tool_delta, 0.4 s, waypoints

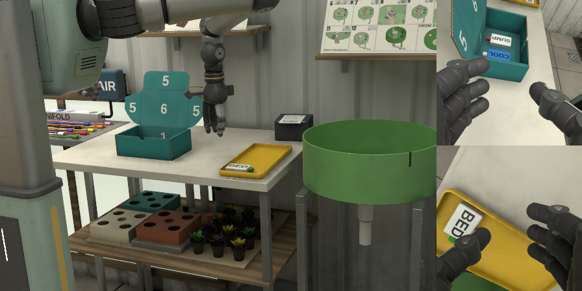R -27 431 1690, 0 100 -1, -27 1 96, 35, tips 0 -28 145, 23 25 146, 0 25 146, -23 26 147. L -475 348 1985, 77 47 -44, -42 -15 -89, 39, tips 0 29 145, 23 -28 147, 0 -28 147, -23 -28 147. Base. Camera 1371, -2 28 96, 100 6 0

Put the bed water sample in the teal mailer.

R497490502500500473519t500491500i500510500m500510500r500510500 L500500500t500499499i500501500m500500500r500500500 B500500500
